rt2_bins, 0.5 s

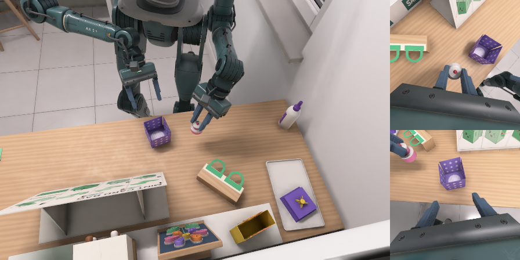R 283 28 90, 51 37 -77, 60 -80 2, 79. L 348 220 120, 37 -26 -89, -59 -81 0, 28. Base. Camera 770 230 812, -49 -2 -87, -19 98 8

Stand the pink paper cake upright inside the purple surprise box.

0 128 128 128 128 128 128 71 122 65 127 129 129 74 195 128 128 128
